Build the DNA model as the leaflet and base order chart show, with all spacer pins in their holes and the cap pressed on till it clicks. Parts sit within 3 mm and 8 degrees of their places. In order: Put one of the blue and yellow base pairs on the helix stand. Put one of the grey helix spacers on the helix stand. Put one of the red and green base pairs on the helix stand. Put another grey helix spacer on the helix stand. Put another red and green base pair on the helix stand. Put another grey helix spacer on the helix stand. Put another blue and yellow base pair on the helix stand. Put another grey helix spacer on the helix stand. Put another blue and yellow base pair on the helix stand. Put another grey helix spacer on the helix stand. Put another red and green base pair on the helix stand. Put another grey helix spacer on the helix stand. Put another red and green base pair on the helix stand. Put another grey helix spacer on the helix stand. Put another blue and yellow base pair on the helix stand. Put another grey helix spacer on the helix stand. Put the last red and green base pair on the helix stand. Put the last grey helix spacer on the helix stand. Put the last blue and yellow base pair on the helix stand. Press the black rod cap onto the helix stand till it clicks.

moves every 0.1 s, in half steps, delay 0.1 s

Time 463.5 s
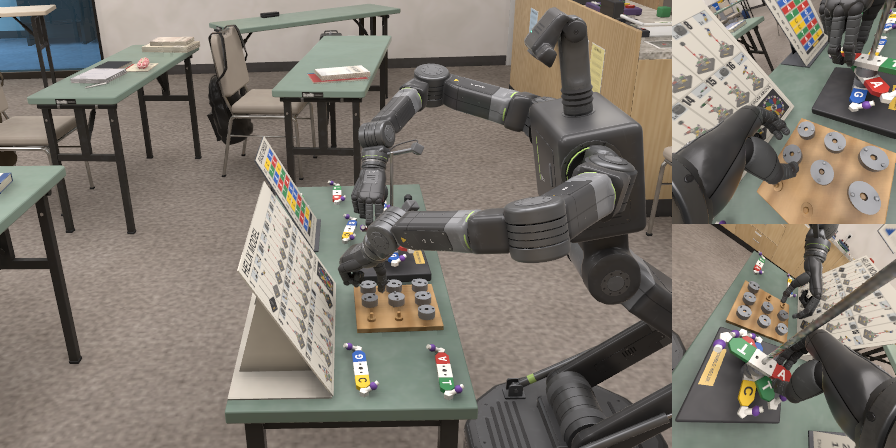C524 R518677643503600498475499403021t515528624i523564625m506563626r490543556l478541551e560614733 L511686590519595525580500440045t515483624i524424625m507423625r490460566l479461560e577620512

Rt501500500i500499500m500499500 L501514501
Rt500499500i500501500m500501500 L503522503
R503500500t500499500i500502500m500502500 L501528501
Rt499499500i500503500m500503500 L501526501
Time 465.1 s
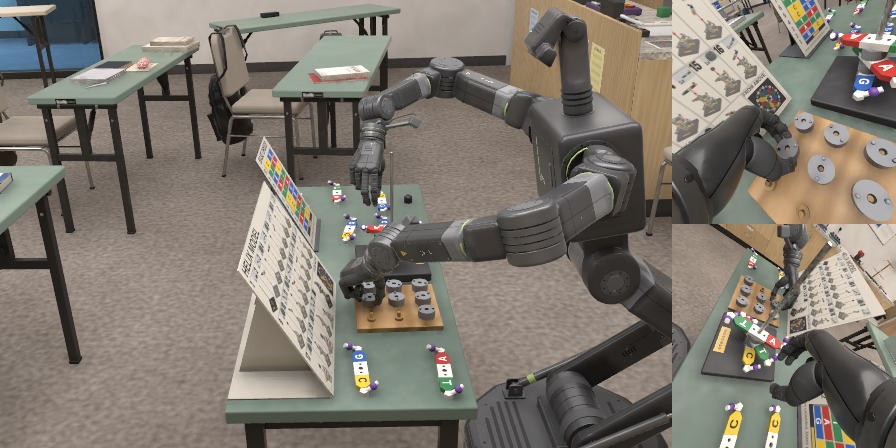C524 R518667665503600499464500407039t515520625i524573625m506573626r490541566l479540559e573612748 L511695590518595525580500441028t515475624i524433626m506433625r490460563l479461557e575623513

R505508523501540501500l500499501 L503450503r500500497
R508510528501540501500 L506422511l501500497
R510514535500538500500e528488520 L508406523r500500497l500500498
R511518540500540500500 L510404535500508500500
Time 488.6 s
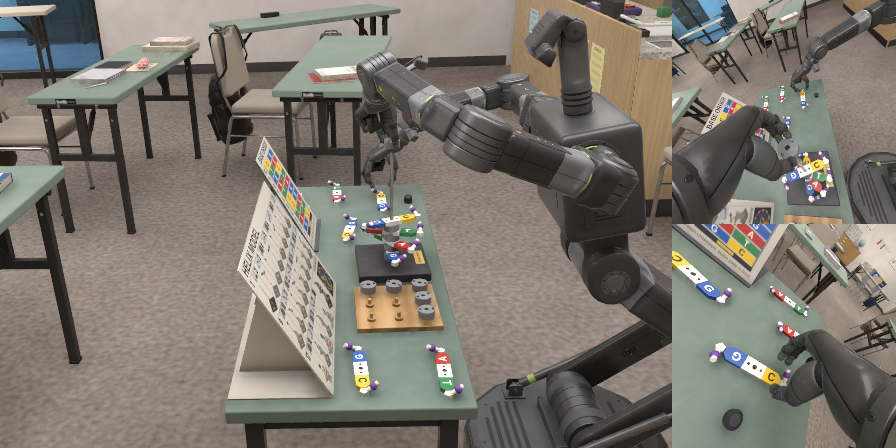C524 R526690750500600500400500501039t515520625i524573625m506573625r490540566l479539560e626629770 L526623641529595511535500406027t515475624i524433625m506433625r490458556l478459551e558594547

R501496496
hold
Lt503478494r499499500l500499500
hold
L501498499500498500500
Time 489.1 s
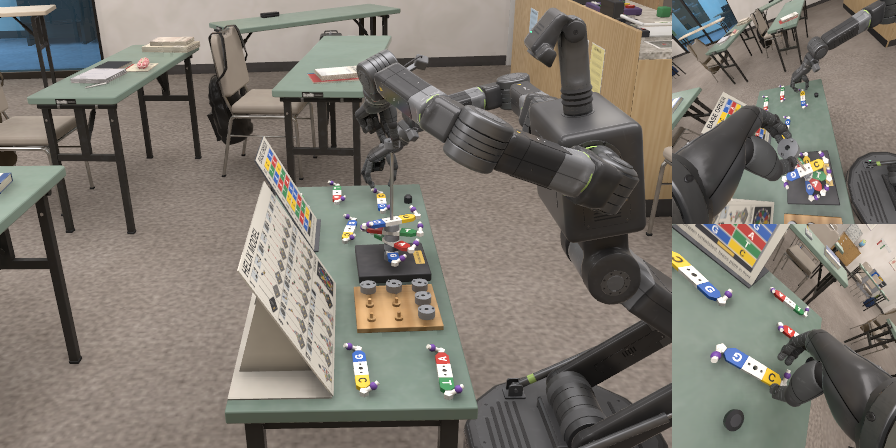C524 R526690750500600500400500501039t515520625i524573625m506573625r490540566l479539560e626629770 L526623641529595511535500406027t515475624i524433625m506433625r490457556l478459551e558594547

L501502499500494500500
L501504499500492500500
L503506497
L501508499
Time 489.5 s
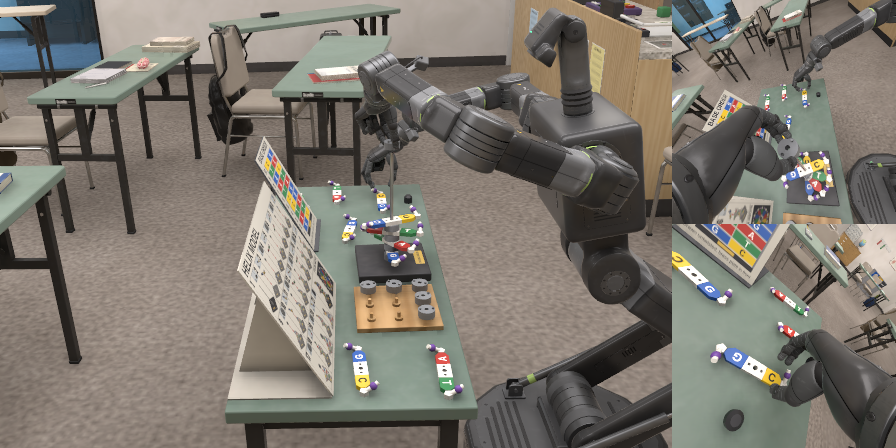C524 R526690750500600500400500501039t515520625i524573625m506573625r490540566l479539560e626629770 L526623641529595511538500408027t515475624i524433625m506433625r489457556l478458551e558594546

L500508497
L500508497
L503508497
L503510497
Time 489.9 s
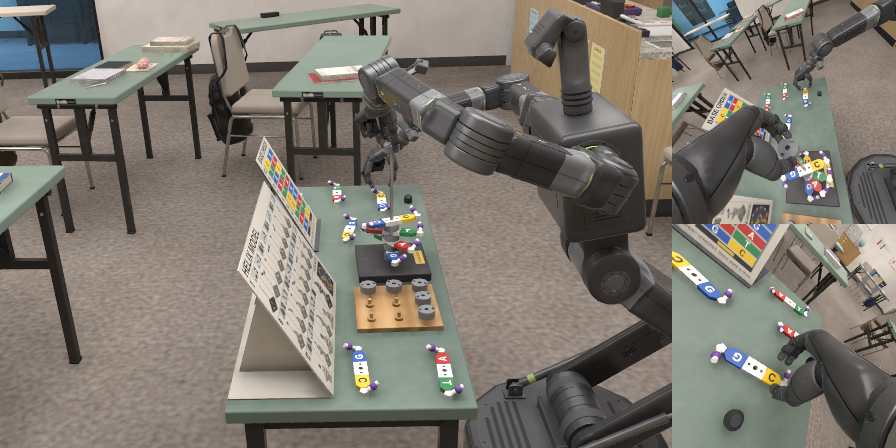C524 R526690750500600500400500501039t515520625i524573625m506573625r490540566l479539560e626629770 L526626641528595512539500408027t515475624i524433625m506433625r489457556l478458551e558595546

L503508497
L503506497
hold
hold
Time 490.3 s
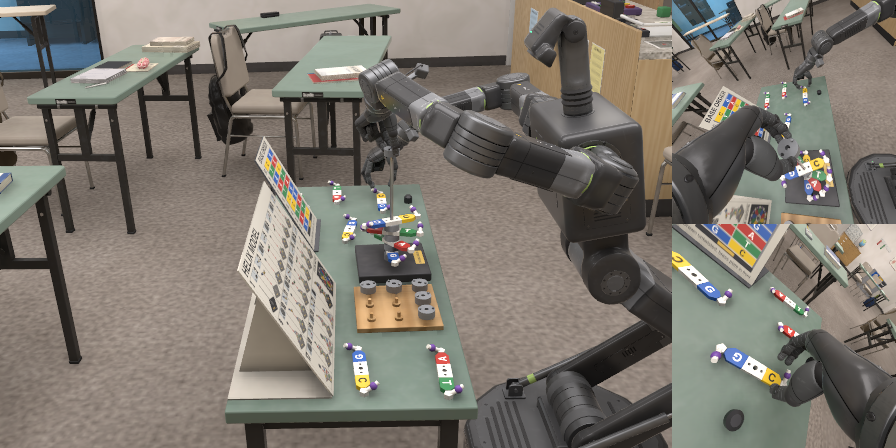C524 R526690750500600500400500501039t515520625i524573625m506573625r490540566l479539560e626629770 L526628641528595512539500408027t515475624i524433625m506433625r489457556l478458551e558596545

L501498499
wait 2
L503510497
L503524497e499504499
L503546497e497512494
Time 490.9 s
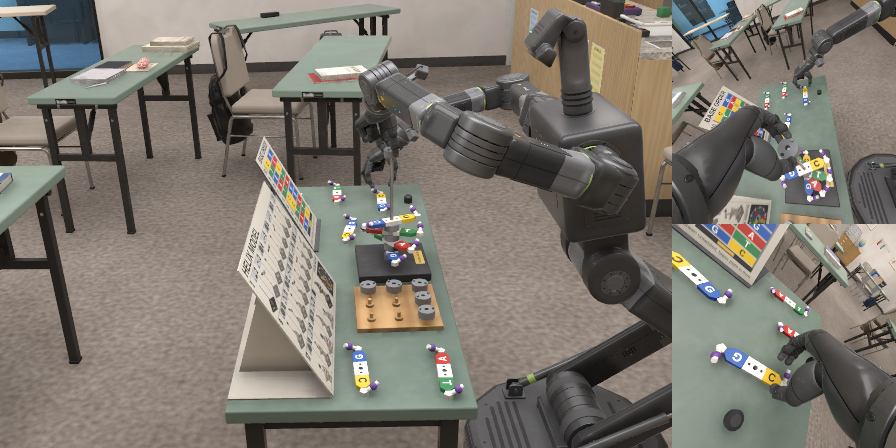C524 R526690750500600500400500501039t515520625i524573625m506573625r490540566l479539560e626629770 L526629641528595512539500408027t515475624i524433625m506433625r489457556l478458551e558596545

L501562499
L501582499
L503596497e489540491
L503596497e492536491
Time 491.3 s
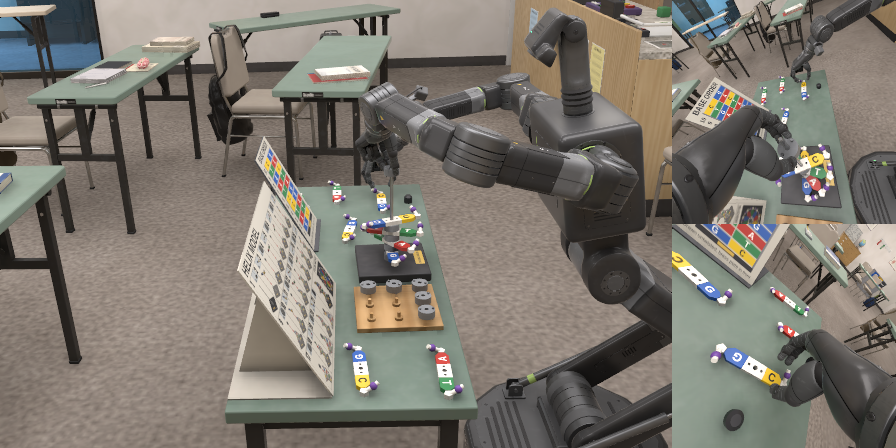C524 R526690750500600500400500501039t515520625i524573625m506573625r490540566l479539560e626629770 L526644641529595512539500408027t515475624i524433625m506433625r489457556l478458551e556603543

L503590497
L501570499
L501552499
L501536499
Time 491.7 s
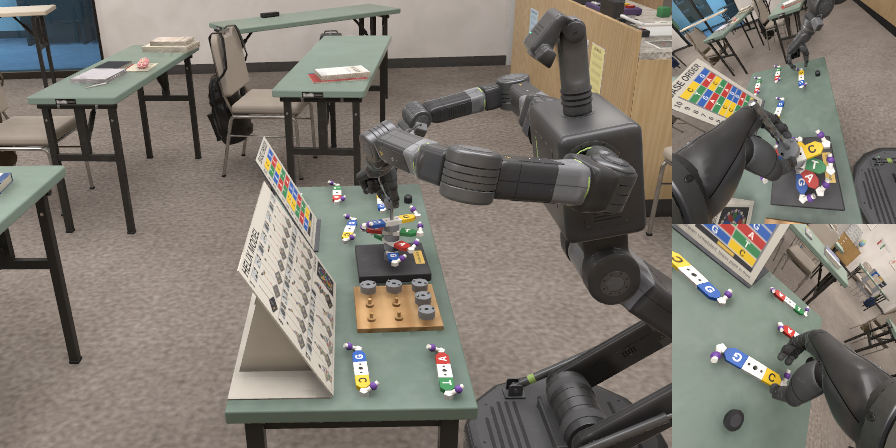C524 R526690750500600500400500501039t515520625i524573625m506573625r490540566l479539560e626630770 L526660641529595512539500408027t515475624i524433625m506433625r489457556l478458551e554609542

L503524497
L501514499
L501510499
L501506499
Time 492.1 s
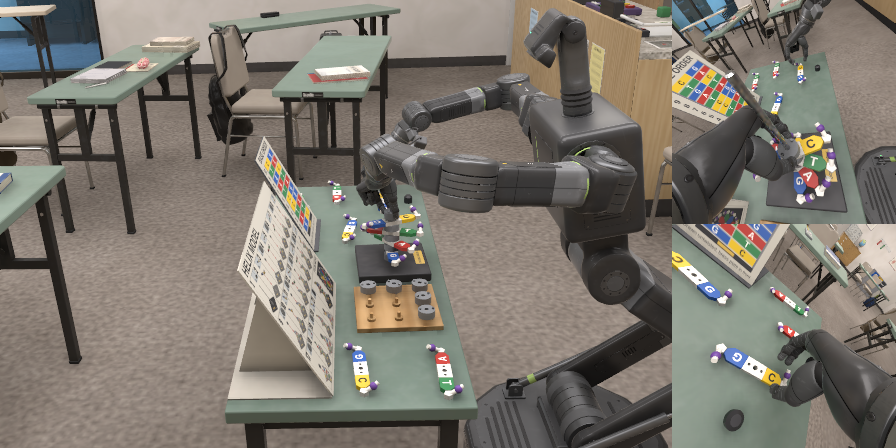C524 R526690750500600500400500501039t515520625i524573625m506573625r490540566l479539560e626630770 L526667641528595512539500408027t515475624i524433625m506433625r489457556l478458551e553613542

L503502497
L503500497
hold
hold
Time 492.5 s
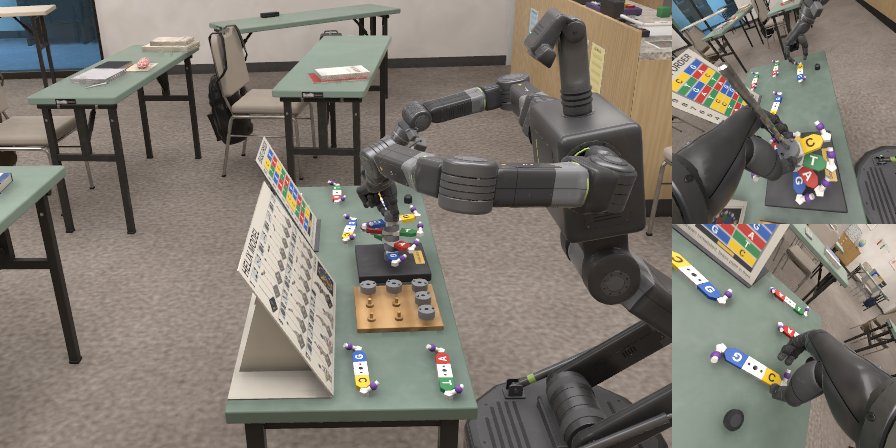C524 R526690750500600500400500501039t515520625i524573625m506573625r490540566l479539560e626630770 L526668641528595512539500408027t515475624i524433625m506433625r489457556l478458551e553613542

R501506499 Lt502488497i499507498m500505498
R501516499 Lt500499500i500501500m500501500
R501528499 Lt500501500i500499500m500499500
R500532500 Lt500501500i500498500m500498500
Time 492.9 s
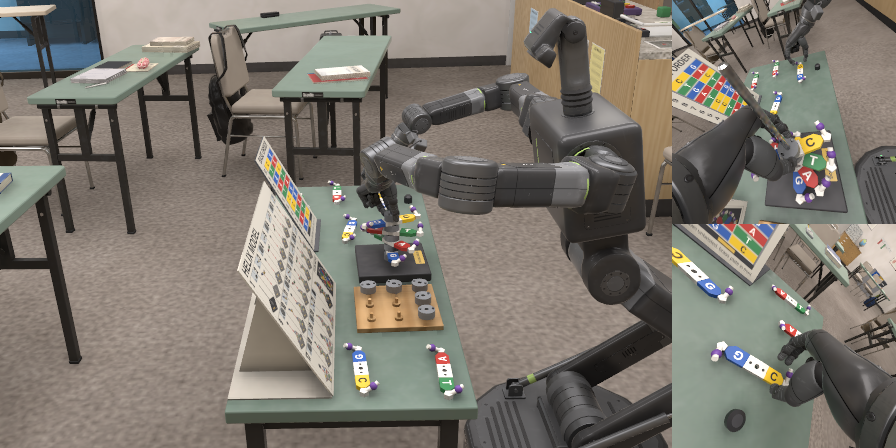C524 R526693750500600500400500501039t515520625i524573625m506573625r490540566l479539560e625630770 L526668641528595512539500408029t515476625i524432626m506433625r489457556l478458551e553613542

R501530499 Lt500502500i500498500m500498500
R501524499t500504500i500497500m500498500 L500496497t500502500i500497500m500497500
R501516499t500506500i500495500m500495500 L489480494t500507500i500493500m500492500r500501502l500501501
R503510500i500495500 L476464484t500505500m500493500r500500504l500500503e501486504
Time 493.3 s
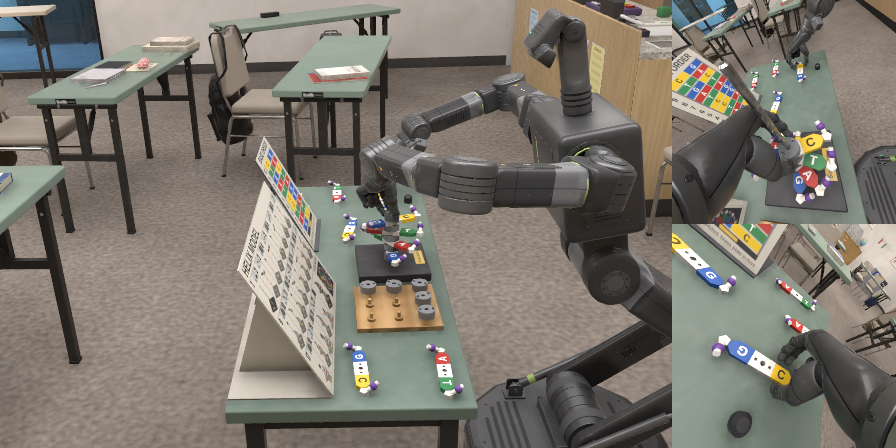C524 R526700750500600500400500501034t515523625i524571625m506571625r490540566l479539560e623630770 L525667640529595512539500408036t515479625i524428626m507428625r489457556l478458551e553613542

R501504499t500505500i500495500m500495500 L472456469r500501504l500501504
Rt500505500i500495500m500495500 L478460455r501503504
Rt500506500i500495500 L489476435r501502504l501502505
Rt500506499i500495500m500495500 L496490422500498500500r500502504l501502503
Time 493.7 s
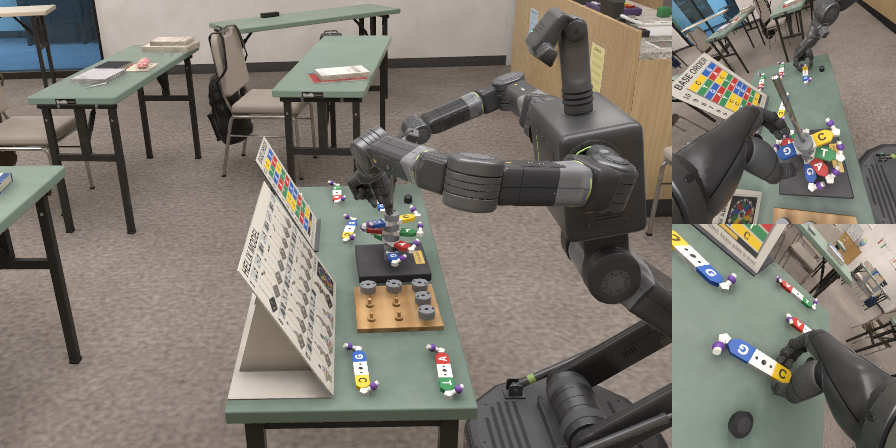C524 R526700750500600500400500501025t515525625i524565626m506565625r490540566l479539560e623629770 L520659632528595512539500408045t515483625i524424626m507423626r490460562l478460556e556611537

Rt500502499m500495500 L503502438500490500500r500500502l501501503
Rt500504499i500498500m500499500 L504506465500482500500r500500502e524490468
Rt501513497i499496498m500497498r500500499l500500499 L506506480500472500500r500500502l500500502
R504496499t502522494i499493497m499495497r500500497l501500497 L504504482499466501500r500500502
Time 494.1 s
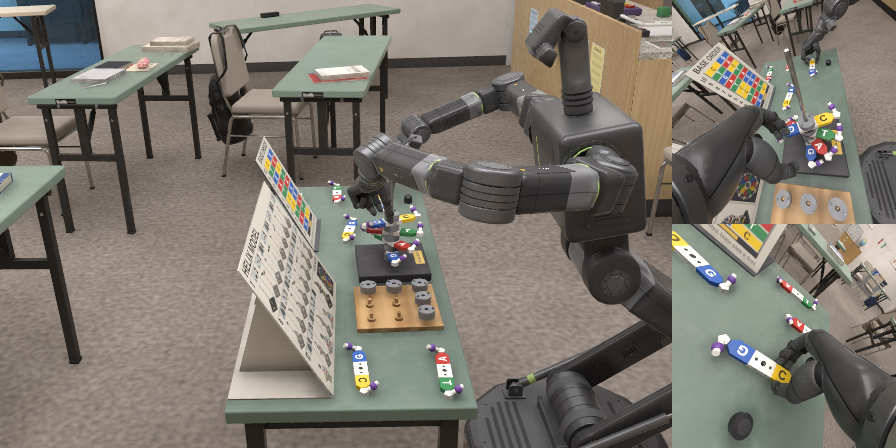C524 R526700750500600500400500501024t515525625i524563626m506563626r490540566l479539560e623629770 L521660623527595515547500412045t515483625i524424626m507423626r490460564l479461559e561612530

R504474499t503526492i498490496m499491496 L504506482500462500500
R501446496t502523493i498489497r500500497 L506510483500460500500
R502422482m500490496r500500497l501500497 L509512483500462500500l501500500
R504416465500502500500i499488496 L509512483500462500500e521464493
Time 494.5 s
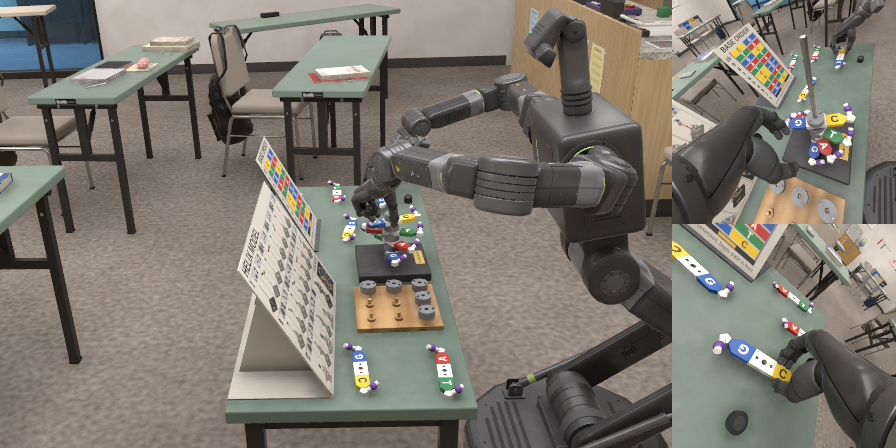C524 R526691749500600500400500501021t515528624i523564626m506564625r490540562l479539556e625629770 L521663619521595522572500431045t515483625i524424626m507423626r490460566l478461560e567605524

R505428453500508500500r500500497 L509514483500462500500
R503446449500514500500r500500497l500500498 L507516484500462500500
R503446432500516500500 L506518483500460500500
R505434417500516500500 L507516484500460500500
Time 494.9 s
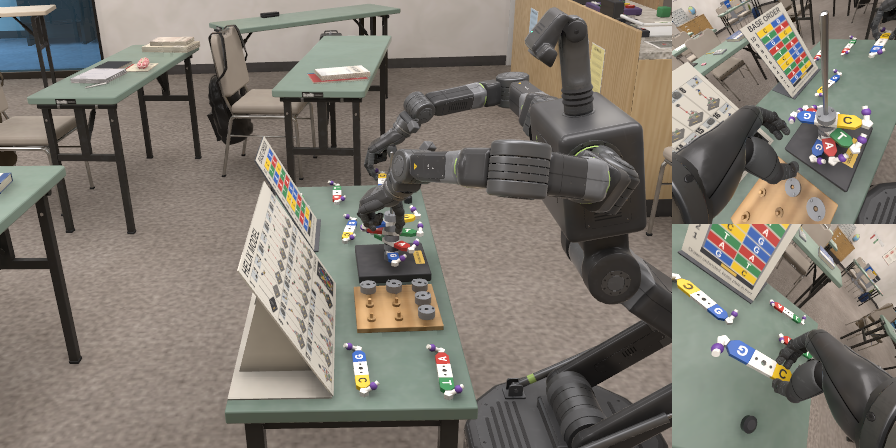C524 R527678738500600500400500509021t514528624i524563625m507564625r491540559l479539553e622628770 L522667616514595527588500453045t515483625i524424626m507423626r490460566l479461560e571599524

R506426407500516500500t503522493r500501498l500501498e445472495 L509516483500460500500
R506424404499518499500e435460488 L509516483500460500500e501496501
R508426405499518499500e428450484 L509516483500460500500e496506501
R508428408500518500500r499501499l500501499 L507518484500462500500
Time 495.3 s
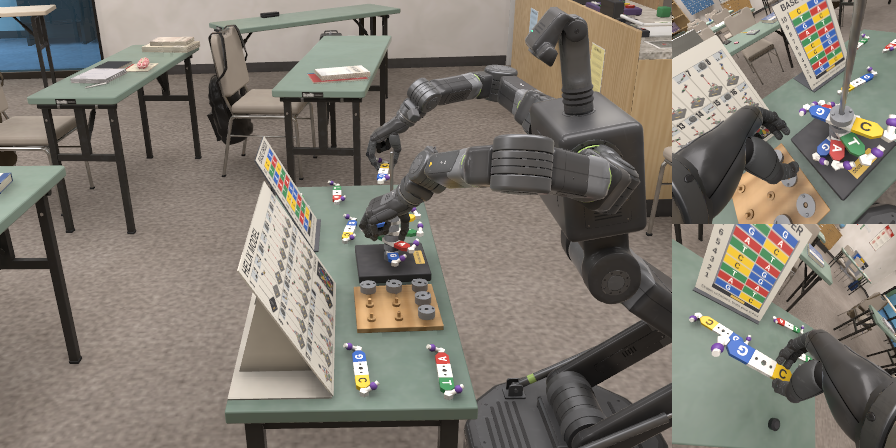C524 R527665721500600499402500520021t515528624i524563625m507564625r491541557l479540552e614623769 L523670614507595530597500477045t515483625i524424626m507423626r490460566l479461560e571598524

R508426405500516500500 L507514484500462500500
R506428407499516499500 L507516484500462500500
R506426407497516500500r500502499l500501500e421430449 L507516484500460500500
R506426407497518500500e423424436 L509516486500460500500
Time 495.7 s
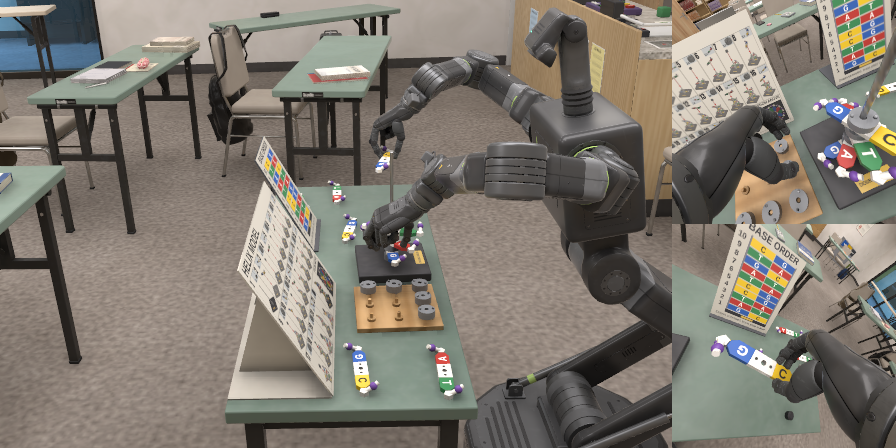C524 R529648699499600498406500534021t515528624i524563625m507564625r490542556l478541551e593607760 L524674610498595530600499508045t515483625i524424626m507423626r490460566l479461560e568601525

R506426407500518500500e430420429 L509514489500462500500
R506428407500516500500 L507512490500462500500
R506426407499516501500 L507512490500462500500e476498532
R508428408497518500500 L507510493500462500500
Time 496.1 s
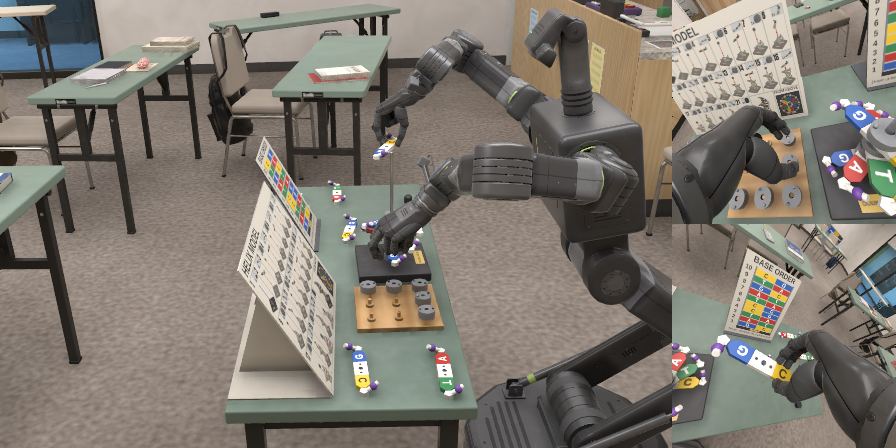C524 R529635682499600498410500544021t515528624i524563625m507564625r490543556l478542551e582595748 L525677608490595529595499532045t515483625i524424626m507423626r490460566l479461560e565602529

R508434417499518499500e468432411 L506510494500462500500
R508444422500518500500e486428412 L506512494499466499500
R506450418499512501500e491436411 L504518490497478500500
R506458410e484454412 L507528487500488500500
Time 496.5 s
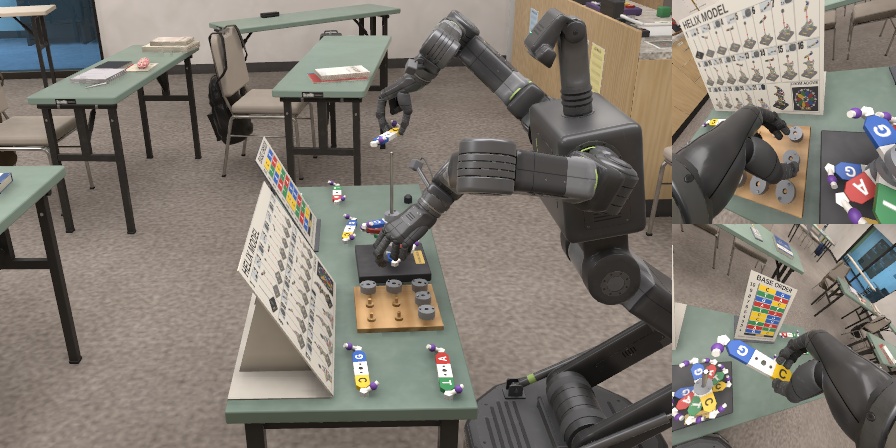C524 R530621662498600498417500556021t515528624i524563625m507564625r490543556l478542551e575577725 L525680606483595525583500556045t515483625i524424626m507423626r490460566l479461560e559603537

R506482415e479474422 L507534487
R505504434 L504530493500498500500e493532493
R504522465 L503518497
R503526489
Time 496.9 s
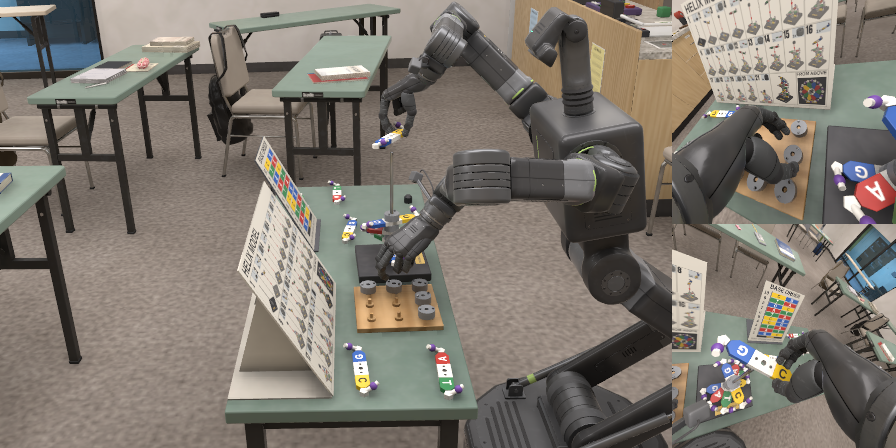C524 R531620649498600497417500556021t515528624i524563625m507564625r490543556l478542551e572573714 L526686604483595525581499558045t515483625i524424626m507423626r490460566l479461560e558607536

R501518501
hold
hold
R503498500
Rt504522493m499489495
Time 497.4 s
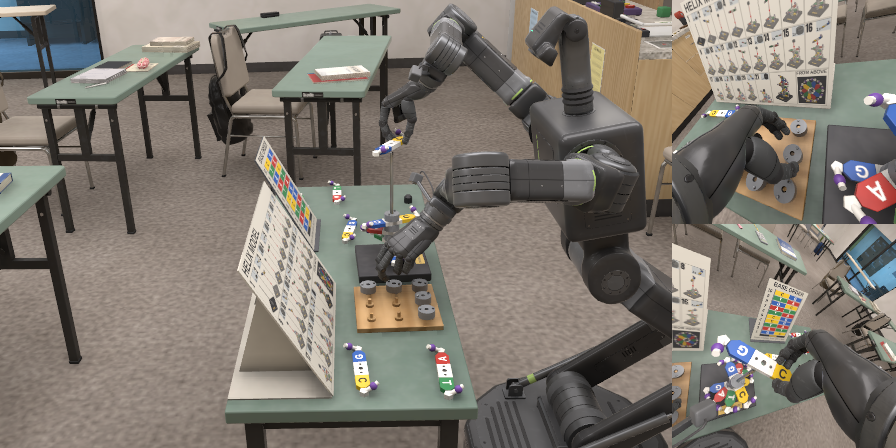C524 R531624648498600497417500556021t515528624i524563625m507564625r490543556l478542551e570574713 L526686604483595525581499558045t515483625i524424626m507423626r490460566l479461560e558608536

hold
R503498503
L500498503
R503498503
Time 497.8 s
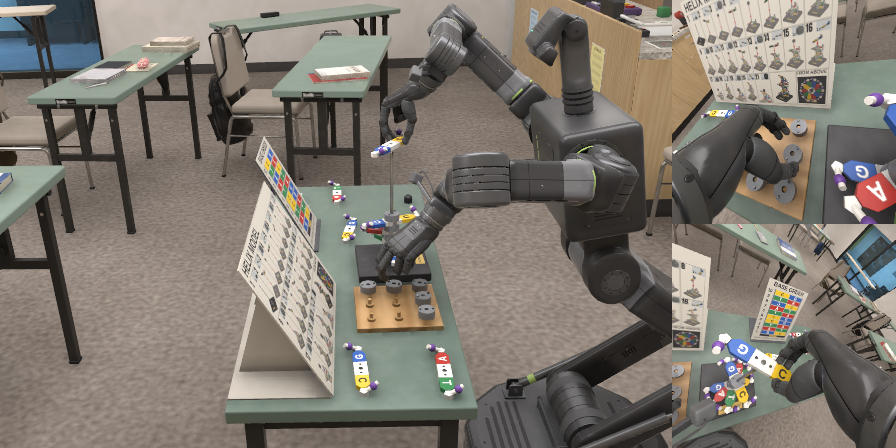C524 R531624648498600497417500556021t516528625i524564625m506563624r490543556l478542551e570574713 L526686604483595525581499558045t515483625i524424626m507423626r490460566l479461560e558608536

R503498503
hold
R501498501
hold
R501500501
R501502501500498500500
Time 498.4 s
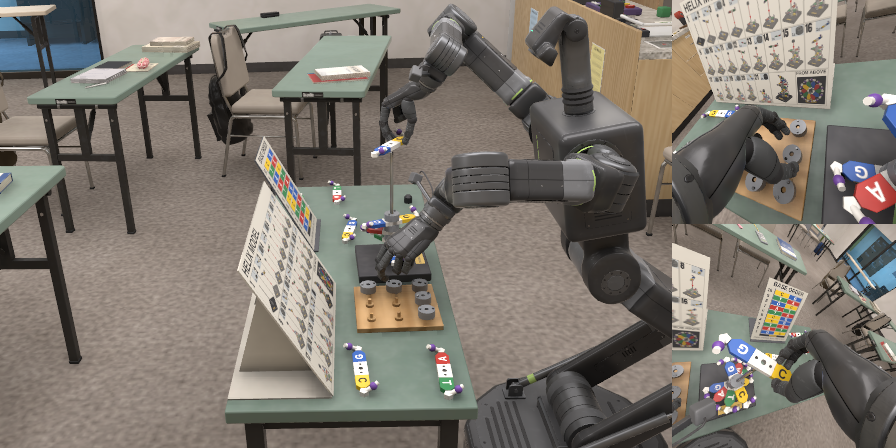C524 R531624648498600497417500556021t516528625i524564625m506563624r490543556l478542551e570574713 L526686605483595525581499558045t515483625i524424626m507423626r490460566l479461560e558608536

R501506501500496500500
R503508500
R504508501
R504508501
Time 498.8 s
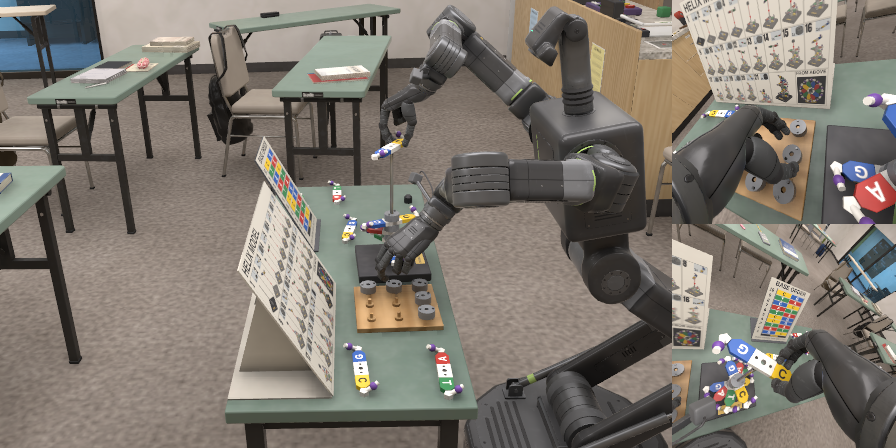C524 R531626648498600497416500554021t516528625i524564625m506563624r490543556l478542551e570575714 L526686605483595525581499558045t515483625i524424626m507423626r490460566l479461560e558608536

R501510501
R501510501
R501506501 L501498501
R501502501
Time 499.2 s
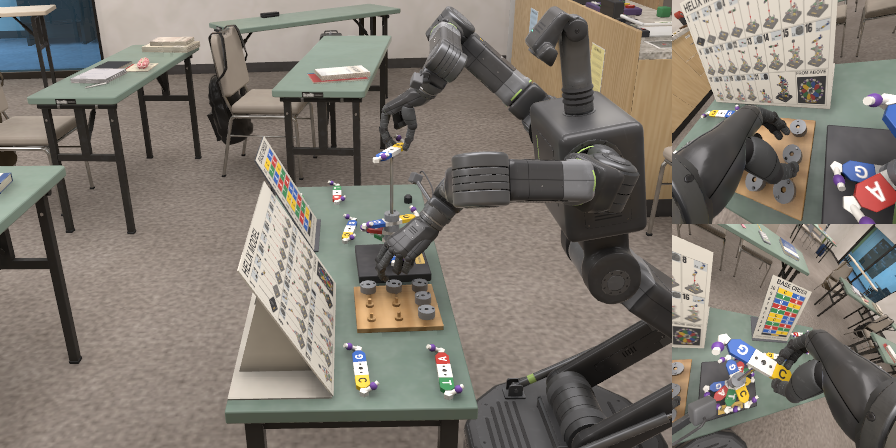C524 R531628648499600497416500554021t516528625i524563625m506563624r490543556l478542551e569576714 L526686605483595525581499558045t515483625i524424626m507423626r490460566l479461560e558608536

Rt502522493m500491497
hold
hold
R503512500
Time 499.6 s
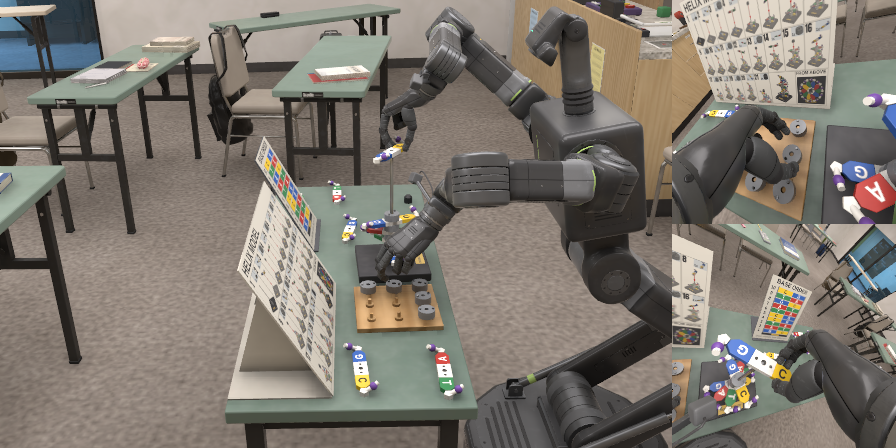C524 R531628649498600497416500554021t515528624i524563625m507564625r490543556l478542551e569576714 L526686605483595525581499558045t515483625i524424626m507423626r490460566l479461560e558608536

R503528500499502501500
R503548500
R503564500
R503584500m499490495
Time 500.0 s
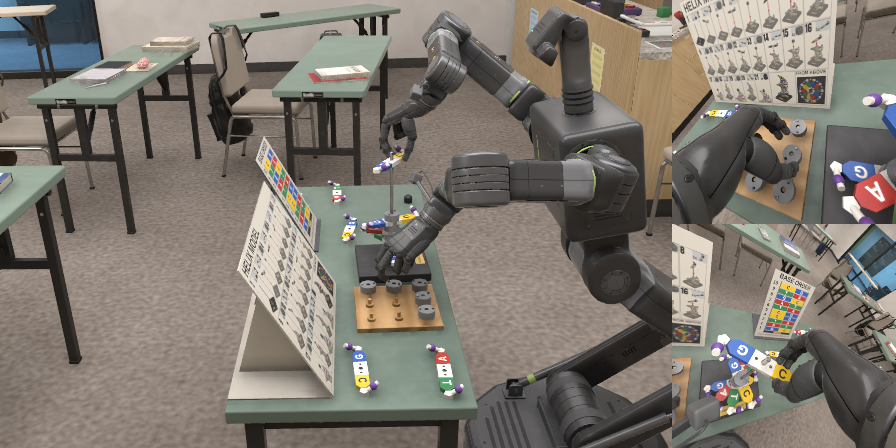C524 R531636648498600497416500555021t515528624i524563625m507564625r490543556l478542551e567578714 L526686605483595525581499558045t515483625i524424626m507423626r490460566l479461560e558608536

R503594500e473534490
R503590503
R503572503
R504552501
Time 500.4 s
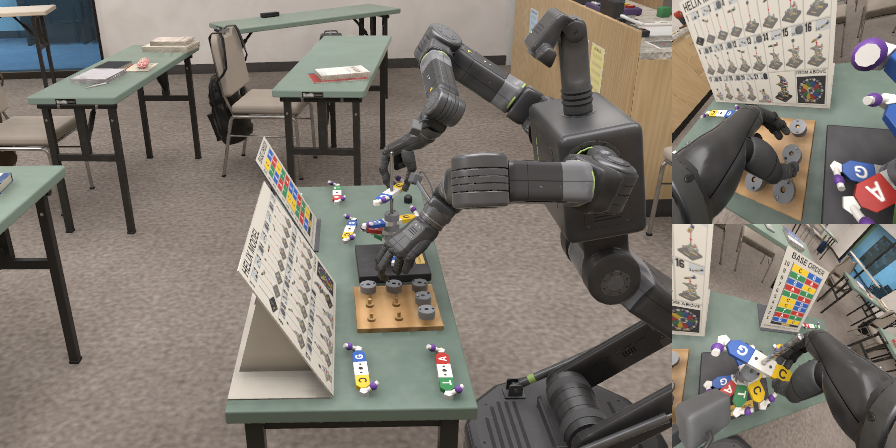C524 R531656648498600497416500555021t515528624i524563625m507564624r490543556l478542551e560587712 L526687605483595525581499558045t515483625i524424626m507423626r490460566l479461560e558609536

R504538501
R501526501
R501516501
R501510501
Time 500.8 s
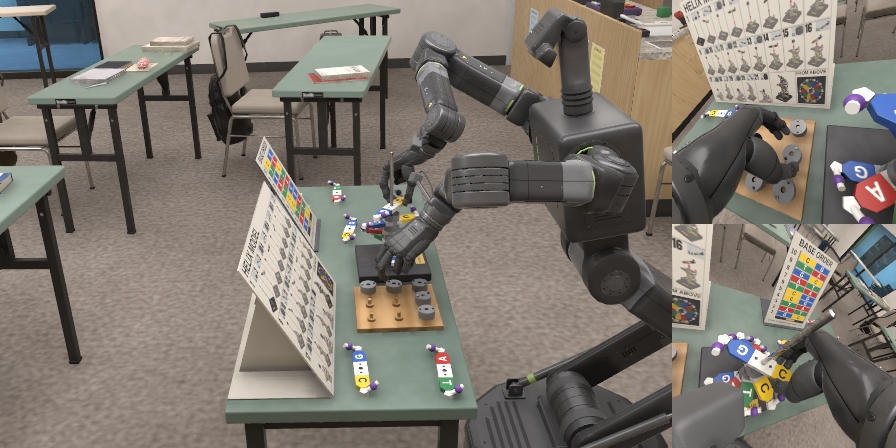C524 R531663648498600497416500555021t515528625i524563625m507564624r490543556l478542551e558590711 L526686605483595525581499558045t515483625i524424626m507423626r490460566l479461560e558609536

R501508501
R501504501
hold
hold
